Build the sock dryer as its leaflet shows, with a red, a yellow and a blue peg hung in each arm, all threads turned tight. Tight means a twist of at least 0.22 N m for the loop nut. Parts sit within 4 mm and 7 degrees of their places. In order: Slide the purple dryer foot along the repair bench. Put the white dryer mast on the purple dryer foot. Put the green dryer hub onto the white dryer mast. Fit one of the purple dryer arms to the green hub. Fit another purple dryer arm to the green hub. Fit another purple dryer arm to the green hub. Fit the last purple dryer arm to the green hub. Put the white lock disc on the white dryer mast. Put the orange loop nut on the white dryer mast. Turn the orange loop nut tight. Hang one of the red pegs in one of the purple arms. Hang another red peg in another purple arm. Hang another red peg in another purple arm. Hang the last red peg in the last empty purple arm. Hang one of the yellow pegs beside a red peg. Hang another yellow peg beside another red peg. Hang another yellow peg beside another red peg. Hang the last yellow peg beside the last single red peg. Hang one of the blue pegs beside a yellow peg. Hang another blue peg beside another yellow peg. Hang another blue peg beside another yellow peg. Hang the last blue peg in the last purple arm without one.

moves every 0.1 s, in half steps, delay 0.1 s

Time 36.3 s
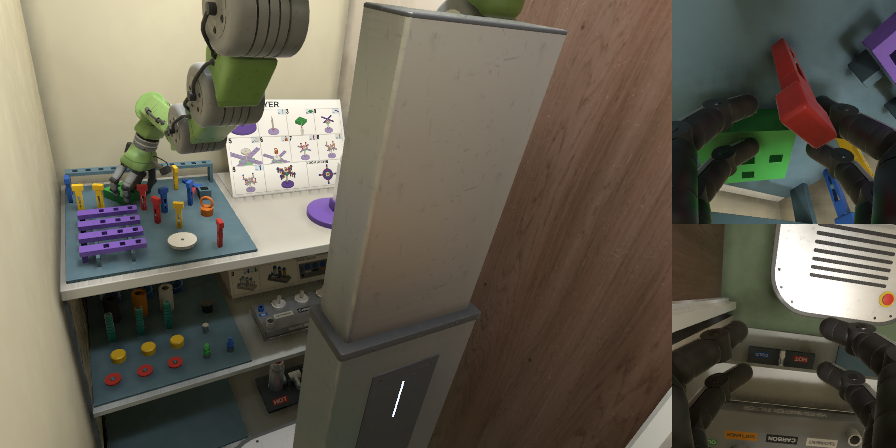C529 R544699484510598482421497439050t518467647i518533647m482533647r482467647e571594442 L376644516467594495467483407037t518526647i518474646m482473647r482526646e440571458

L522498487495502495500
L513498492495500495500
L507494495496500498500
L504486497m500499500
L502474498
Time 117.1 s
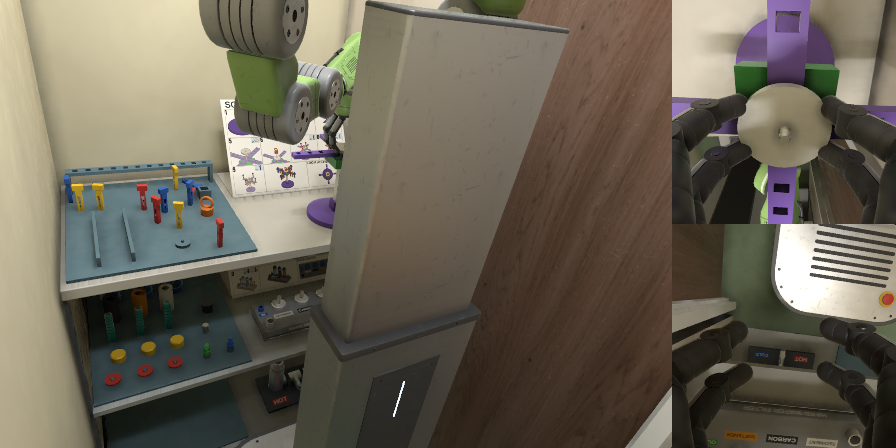C529 R544699484510598482421497439050t518467647i518533647m482533647r482467647e570594442 L519600541499600501591501541048t519532646i518467646m482469646r482534646e495547468

L498500498
hold
hold
hold
L498498498500500500500
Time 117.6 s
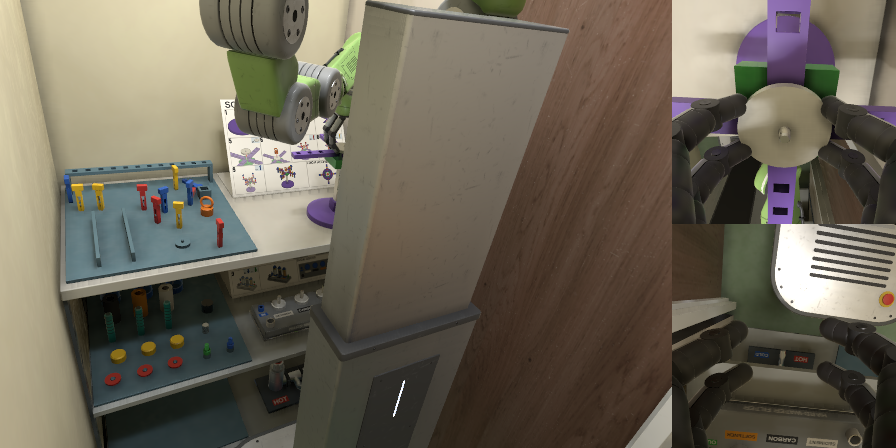C529 R544699484510598482421497439050t518467647i518533647m482533647r482467647e571594442 L519600541499600501591501541048t519532646i518467646m482469646r482534646e495547468

hold
hold
hold
Lt500484495i501525493m501522494r501474492
Lt500493498i500511498m500510498r500489498
Lt500501500i500500501m500500501r500500501
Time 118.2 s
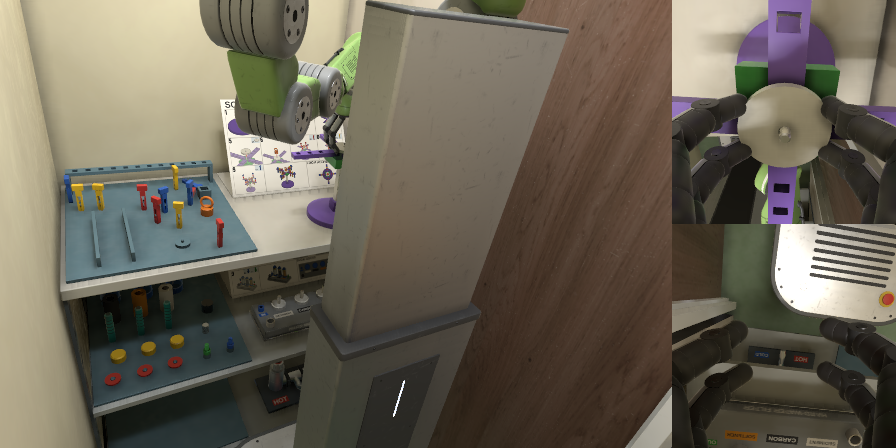C529 R544699484510598482421497439050t518467647i518533647m482533647r482467647e571594442 L518600541499600501591501542049t519532646i518467646m482469646r482534646e495547468

Li500499500m500499500r500501500
Lt500501500i500499500m500498500r500501500
Lt500502500i500498499m500498499r500501499
Lt500504500i500496500m500496500r500504500
Lt500510500i500491500m500490500r500509500
